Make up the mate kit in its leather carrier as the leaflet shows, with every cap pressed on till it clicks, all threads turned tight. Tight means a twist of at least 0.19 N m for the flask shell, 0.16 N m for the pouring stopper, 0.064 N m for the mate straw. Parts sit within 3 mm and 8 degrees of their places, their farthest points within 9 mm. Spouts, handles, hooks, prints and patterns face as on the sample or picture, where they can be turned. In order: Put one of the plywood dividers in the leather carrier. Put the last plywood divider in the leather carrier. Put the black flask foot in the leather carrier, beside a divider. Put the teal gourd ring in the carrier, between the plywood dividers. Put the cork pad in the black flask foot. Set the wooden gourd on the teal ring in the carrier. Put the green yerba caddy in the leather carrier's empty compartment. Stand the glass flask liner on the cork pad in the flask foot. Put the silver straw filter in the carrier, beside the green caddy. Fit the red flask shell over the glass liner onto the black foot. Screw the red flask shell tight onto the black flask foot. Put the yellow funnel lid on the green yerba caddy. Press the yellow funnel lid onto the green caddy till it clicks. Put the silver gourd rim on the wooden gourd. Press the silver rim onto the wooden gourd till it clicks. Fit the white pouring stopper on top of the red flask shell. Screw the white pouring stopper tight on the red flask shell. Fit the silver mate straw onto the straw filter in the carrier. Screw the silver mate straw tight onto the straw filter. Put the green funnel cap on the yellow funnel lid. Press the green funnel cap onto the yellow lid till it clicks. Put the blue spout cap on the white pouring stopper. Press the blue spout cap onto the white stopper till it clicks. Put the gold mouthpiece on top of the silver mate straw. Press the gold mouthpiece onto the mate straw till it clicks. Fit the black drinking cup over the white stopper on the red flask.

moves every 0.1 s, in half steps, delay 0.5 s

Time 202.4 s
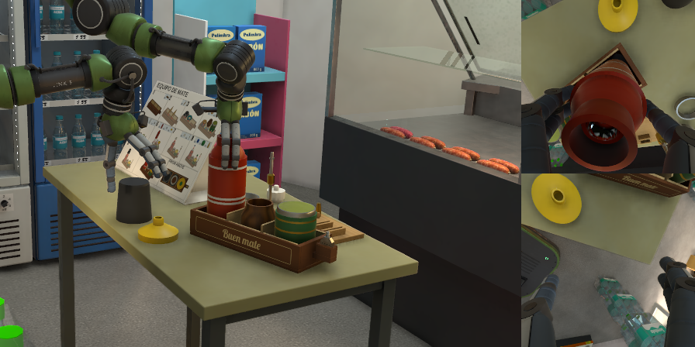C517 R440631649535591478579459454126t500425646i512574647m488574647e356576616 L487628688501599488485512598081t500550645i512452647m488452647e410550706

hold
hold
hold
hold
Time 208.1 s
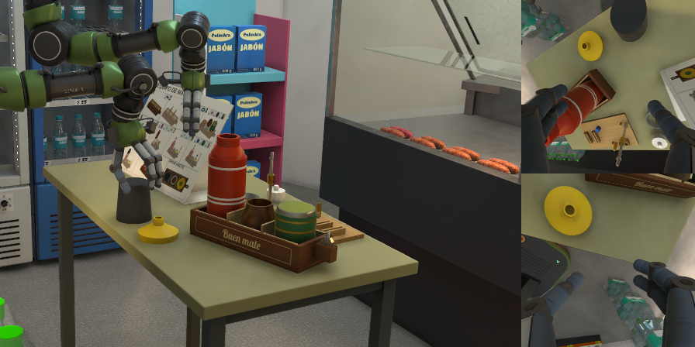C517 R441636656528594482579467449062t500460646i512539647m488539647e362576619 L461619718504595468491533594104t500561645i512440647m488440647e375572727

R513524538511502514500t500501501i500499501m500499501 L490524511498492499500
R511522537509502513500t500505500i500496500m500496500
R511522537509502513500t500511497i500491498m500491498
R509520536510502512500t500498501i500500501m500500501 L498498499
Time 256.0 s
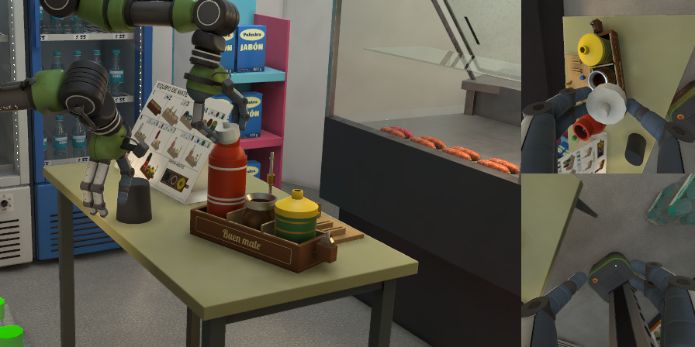C517 R437626594500600500459500409055t500463646i512536647m488535647e345576593 L487601646535591523425542450043t500530645i512471646m488470646e401537675

hold
hold
hold
hold
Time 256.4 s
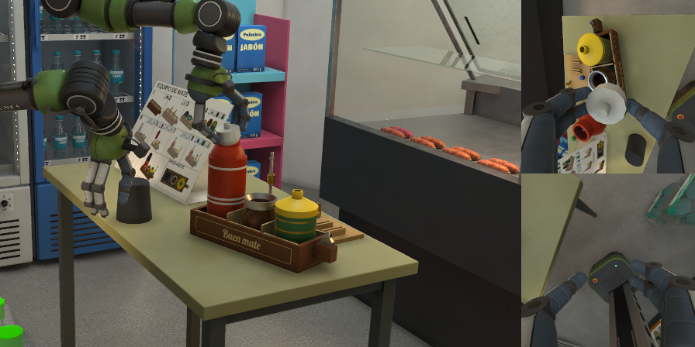C517 R438627595500600500459500409055t500463646i512536647m488535647e345576593 L488602647535591523425542450043t500530645i512471646m488470646e400537674

hold
hold
hold
L495492502500494500500
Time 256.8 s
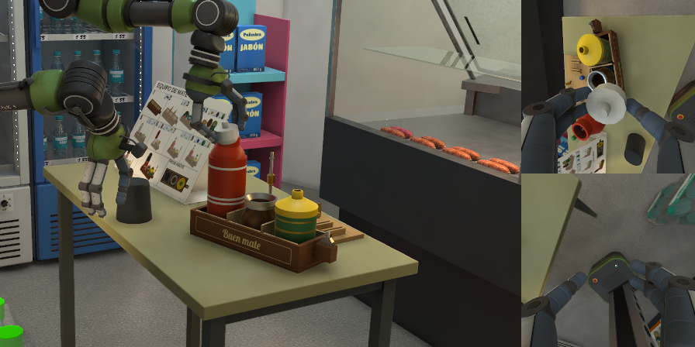C517 R437626594500600500459500409055t500463646i512536647m488535647e344576593 L487601646535591523425542450043t500530645i512471646m488470646e400538674

L496488504499486502500
L499486511499474502500
L500488518496464503500
L498492526496456503500
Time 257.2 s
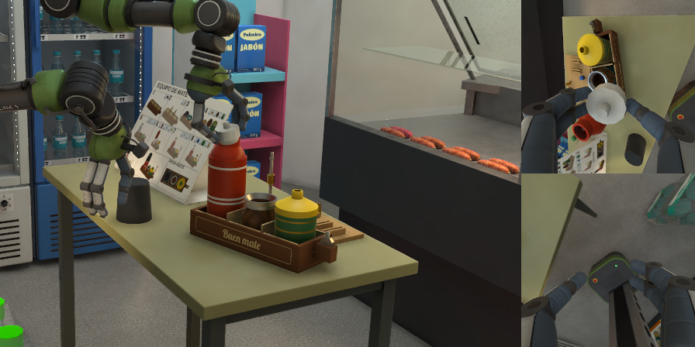C517 R437626595500600500459500409055t500463646i512536647m488535647e345576593 L487601647535591523425542450043t500530645i512471646m488470646e400538674

L498496530496454503500
L498498535496452503500
L498502535496452503500
L497502537495452502500
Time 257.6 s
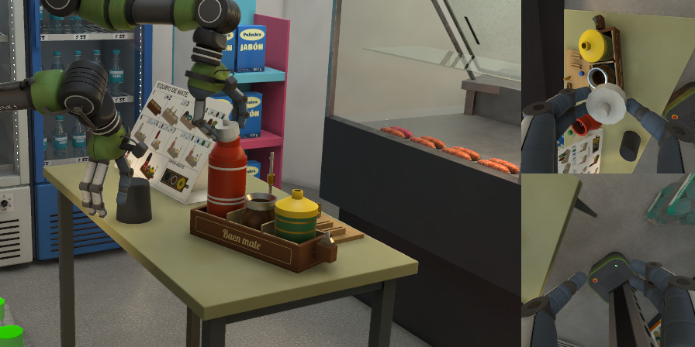C517 R437626595500600500459500409055t500463646i512536647m488535647e344576593 L487600647532591526429541443043t500530645i512471646m488470646e400537674

L497504537495452502500
L498504539495452502500
L498504539495454502500
L498504539496454500500
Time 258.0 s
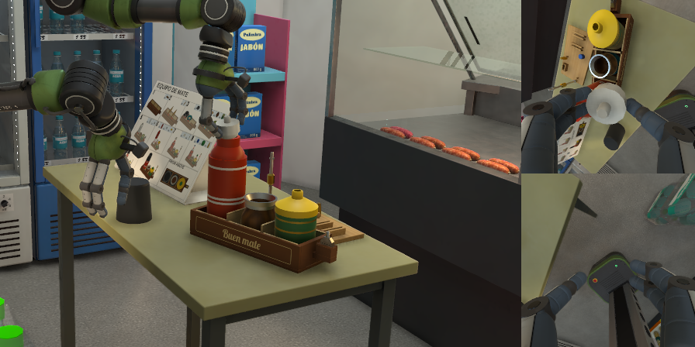C517 R437626595500600500459500409055t500463646i512536647m488535647e345576593 L487600652523592532447539425043t500530645i512471646m488470646e402536676

L498504539496454500500
L498504539496452500500
L497502541496452500500
L498500539494452499500
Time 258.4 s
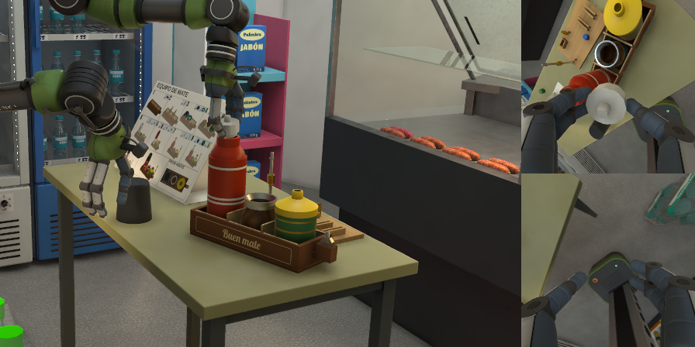C517 R437626595500600500459500409055t500463646i512536647m488535647e344576593 L487601658512593534470536412043t500530645i512471646m488470646e403536679

L497500541494452499500
L497502541494452499500
L497502541496452498500
L497500541496452498500
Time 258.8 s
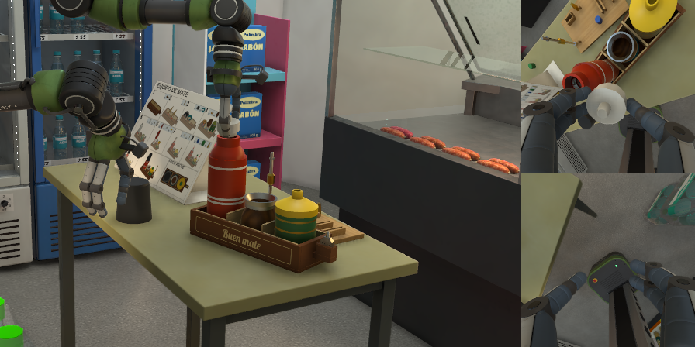C517 R437626595500600500459500409055t500463646i512536647m488535647e344576593 L487602665502594533496533406043t500530645i512471646m488470646e403538683

L497498538496454498500
L497498538495454497500
L497498538495452497500
L498498539496452496500
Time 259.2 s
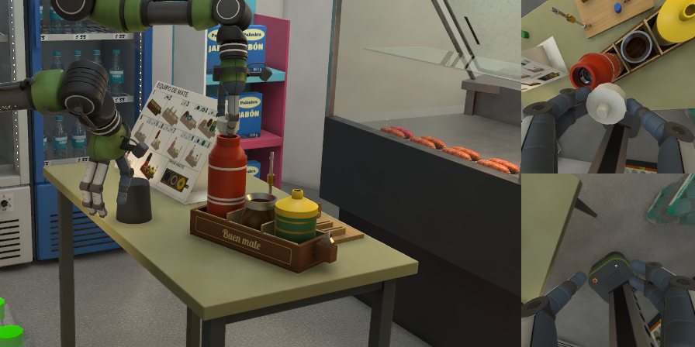C517 R437626595500600500459500409055t500463646i512536647m488535647e344576593 L487602671493595529523530407043t500530645i512471646m488470646e402540687

L497500537497452496500
L497504534497454496500
L497504532497454496500
L497508528497456496500
